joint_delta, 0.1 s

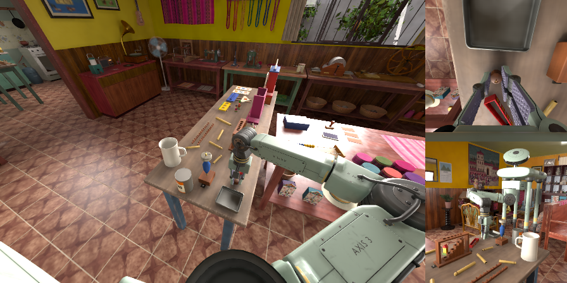R joints 52 97 -93 122 -85 83 -110, 632 65 24, 0 0 -100, 1 100 0, 21. Torso joints 536. Base. Camera 234 31 584, 71 27 -65, 36 -93 0

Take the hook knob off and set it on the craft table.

R498498496498497498500513
